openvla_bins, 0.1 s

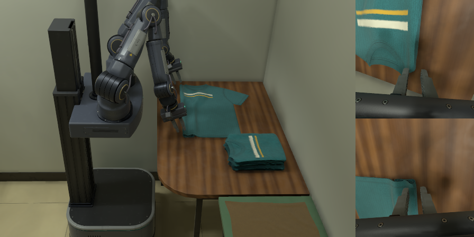R 14 46 1905, 34 76 55, -94 30 16, 22. L -2 -207 2270, 34 74 58, -94 30 17, 22. Base. Camera 1163, 3 -82 -57

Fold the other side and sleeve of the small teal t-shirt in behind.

128 124 125 127 125 132 101 129 124 124 128 125 132 103 128 128 128
